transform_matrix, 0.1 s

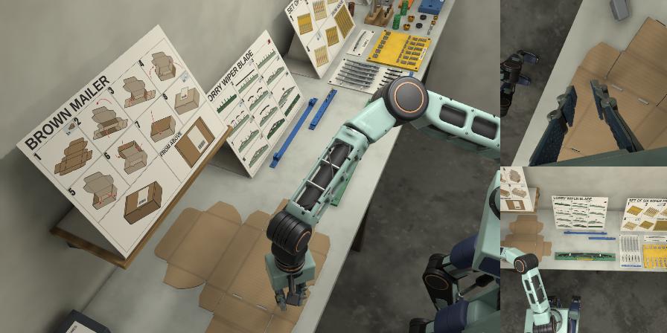R 457 400 917, -1 0 -100, 74 67 -1, 28. Base. Camera 257 858 1926, 35 -58 -73, -89 -45 -7
matrix: -0.674 0.738 -0.010 0.457 0.739 0.674 -0.004 0.400 0.004 -0.010 -1.000 0.917; gripper: 0.028
base: 0.000 0.000 0.000

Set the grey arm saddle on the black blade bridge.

matrix: -0.718 0.696 -0.001 0.453 0.696 0.718 -0.004 0.454 -0.002 -0.003 -1.000 0.912
